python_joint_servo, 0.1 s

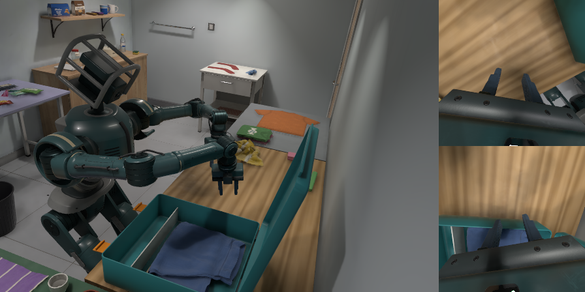R joints 101 2 -96 61 -74 78 -52, 541 69 964, 7 21 -97, 93 33 14, 44. L joints 85 63 -72 115 -87 95 7, 426 256 956, 10 -10 -99, -71 -71 0, 45. Torso joints 323. Base. Camera 803 -896 1646, -28 85 -45, 93 35 9
right.servo_j([1.771, 0.039, -1.672, 1.071, -1.295, 1.368, -0.906])
right.gripper.move(0.044)
left.servo_j([1.491, 1.093, -1.263, 1.999, -1.523, 1.658, 0.122])
left.gripper.move(0.045)
torso.move(0.323)
base.move(0.000, 0.000, 0.000)

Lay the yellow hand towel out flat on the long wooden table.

left.servo_j([1.491, 1.094, -1.262, 2.000, -1.523, 1.658, 0.122])
base.move(0.000, 0.021, 0.000)
